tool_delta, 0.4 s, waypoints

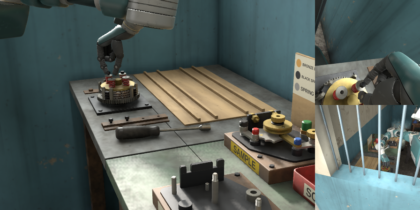R -145 318 1241, -4 100 3, -89 -5 46, 5, tips 15 34 125, 15 64 126, 6 44 74, -10 41 66, -21 39 59. Base. Camera 411, -1 33 94, 100 3 0

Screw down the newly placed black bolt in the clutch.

R511514500500500500498t500500500i501496499m500500500r500500500l500500500 B500500501
